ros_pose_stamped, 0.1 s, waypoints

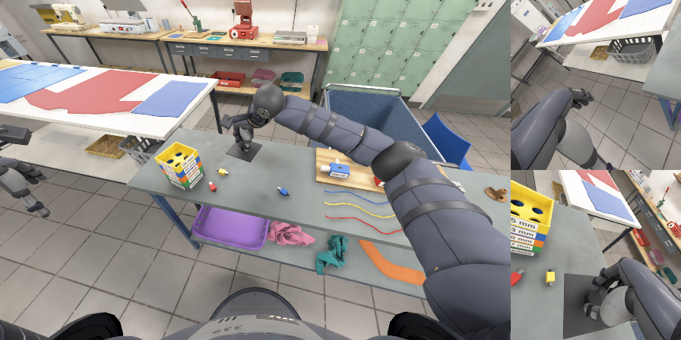R 578 40 1007, 0 0 -100, 83 56 1, 19, tips 16 29 125, 21 63 126, 4 64 126, -12 57 122, -27 59 110. L 345 490 1059, 0 0 -100, -72 -69 0, 96, tips 15 18 120, 21 -111 121, 4 -111 122, -13 -112 119, -29 -109 99. Camera 129 0 1388, 66 0 -75, 0 -100 0
right_pose: {position: {x: 0.5782, y: 0.0398, z: 1.0066}, orientation: {x: 0.471, y: 0.882, z: 0.002, w: 0.001}}
right_gripper: {position: 0.0192}
right_thumb: {thumb_x: 0.0160, thumb_y: 0.0290, thumb_z: 0.1246}
right_index: {index_x: 0.0214, index_y: 0.0629, index_z: 0.1260}
right_middle: {middle_x: 0.0039, middle_y: 0.0637, middle_z: 0.1256}
right_ring: {ring_x: -0.0124, ring_y: 0.0572, ring_z: 0.1219}
right_little: {little_x: -0.0271, little_y: 0.0590, little_z: 0.1096}
left_pose: {position: {x: 0.3453, y: 0.4901, z: 1.0587}, orientation: {x: -0.920, y: 0.391, z: 0.001, w: 0.000}}
left_gripper: {position: 0.0960}
left_thumb: {thumb_x: 0.0152, thumb_y: 0.0177, thumb_z: 0.1200}
left_index: {index_x: 0.0210, index_y: -0.1113, index_z: 0.1211}
left_middle: {middle_x: 0.0044, middle_y: -0.1112, middle_z: 0.1225}
left_ring: {ring_x: -0.0125, ring_y: -0.1116, ring_z: 0.1188}
left_little: {little_x: -0.0285, little_y: -0.1093, little_z: 0.0986}

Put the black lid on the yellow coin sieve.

right_pose: {position: {x: 0.5741, y: 0.0684, z: 1.0173}, orientation: {x: 0.449, y: 0.894, z: 0.000, w: 0.001}}
right_gripper: {position: 0.0044}
right_thumb: {thumb_x: 0.0168, thumb_y: 0.0360, thumb_z: 0.1231}
right_index: {index_x: 0.0211, index_y: 0.0584, index_z: 0.1248}
right_middle: {middle_x: 0.0040, middle_y: 0.0611, middle_z: 0.1248}
right_ring: {ring_x: -0.0124, ring_y: 0.0573, ring_z: 0.1220}
right_little: {little_x: -0.0270, little_y: 0.0593, little_z: 0.1096}
left_pose: {position: {x: 0.3458, y: 0.4894, z: 1.0584}, orientation: {x: -0.920, y: 0.391, z: 0.001, w: 0.000}}
left_middle: {middle_x: 0.0044, middle_y: -0.1113, middle_z: 0.1224}
left_ring: {ring_x: -0.0125, ring_y: -0.1116, ring_z: 0.1187}
left_little: {little_x: -0.0277, little_y: -0.1103, little_z: 0.0980}
